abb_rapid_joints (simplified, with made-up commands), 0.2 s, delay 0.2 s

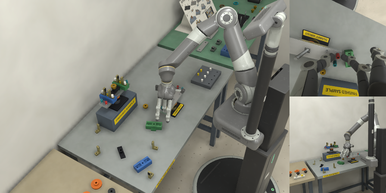R joints 24 32 60 124 -48 52 -73, 436 214 115, -3 6 -100, -46 89 7, 18, tips 0 -21 175, 30 105 172, 0 20 178, -30 104 172. Torso joints 785. Base. Camera -455 1213 1494, 53 -49 -69, -72 -69 -6
MoveAbsJ [24.3,31.8,60.4,123.6,-48.1,52.1,-73.3], v10, fine, tool0;
g_MoveTo 17.7;
Set_thumb [0.0,-21.2,175.2];
Set_index [30.3,104.5,171.8];
Set_middle [0.0,19.8,177.9];
Set_ring [-30.3,104.2,172.0];
Set_torso [784.6];
Set_base [0.0,0.0,0.0];

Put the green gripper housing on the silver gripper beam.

MoveAbsJ [26.3,29.8,62.8,123.1,-46.1,54.3,-75.4], v80, fine, tool0;
g_MoveTo 25.2;
Set_thumb [0.0,-27.0,175.7];
Set_index [30.3,123.4,158.0];
Set_middle [0.0,24.5,177.7];
Set_ring [-30.3,124.1,157.8];
